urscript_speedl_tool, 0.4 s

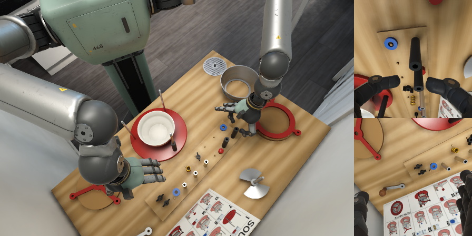R -160 590 87, 0 100 0, 93 0 37, 126, tips 0 -75 145, 23 74 147, 0 74 147, -23 74 147. L 180 758 314, -23 96 -14, 54 0 -84, 32, tips 0 26 129, 23 -102 130, 0 -24 131, -23 -102 129. Base. Camera 873, -6 90 43, 100 7 0

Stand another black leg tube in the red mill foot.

speedl(in_tool([0.000, 0.000, 0.000, 0.00, 0.00, 0.00]), a=5) # right
rq_move(0) # right
set_thumb([0.000, 0.000, 0.000]) # right
set_index([0.000, 0.000, 0.000]) # right
set_middle([0.000, 0.000, 0.000]) # right
set_ring([0.000, 0.000, 0.000]) # right
speedl(in_tool([0.004, 0.002, -0.002, 0.00, 0.01, 0.01]), a=5) # left
rq_move(190) # left
set_thumb([0.000, 0.000, 0.000]) # left
set_index([0.000, 0.000, 0.000]) # left
set_middle([0.000, 0.000, 0.000]) # left
set_ring([0.000, 0.000, 0.000]) # left
set_base([0.000, 0.000, 0.000])
